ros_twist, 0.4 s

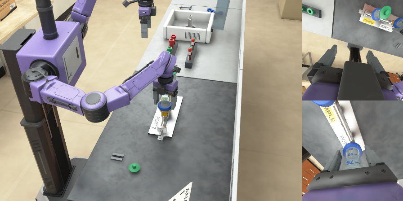R 567 -114 134, 0 0 -100, 95 -32 0, 72. L 450 150 350, 0 0 -100, 0 -100 0, 94. Base. Camera 672 -1215 1016, -12 78 -62, 99 14 -2

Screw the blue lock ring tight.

right_twist: {linear: {x: 0.000, y: 0.000, z: 0.000}, angular: {x: 0.00, y: 0.00, z: 0.01}}
right_gripper: {position: 0.054}
left_twist: {linear: {x: 0.000, y: 0.000, z: 0.000}, angular: {x: 0.00, y: 0.00, z: 0.00}}
left_gripper: {position: 0.094}
cmd_vel: {linear: {x: 0.000, y: 0.000}, angular: {z: 0.000}}
